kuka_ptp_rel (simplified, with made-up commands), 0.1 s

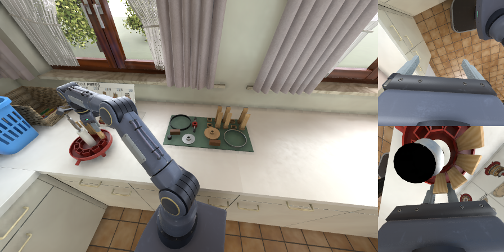R joints 12 49 -2 39 -17 87 -60, 617 -399 148, 1 1 -100, 73 -69 0, 27. L joints -17 21 12 59 -23 109 -82, 450 162 384, -1 0 -100, -97 26 1, 110. Torso joints 581. Base. Head -74 46. Camera -4 -78 662, 19 -67 -72, -96 -28 0

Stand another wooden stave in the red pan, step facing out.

R: GRIP(42.2)
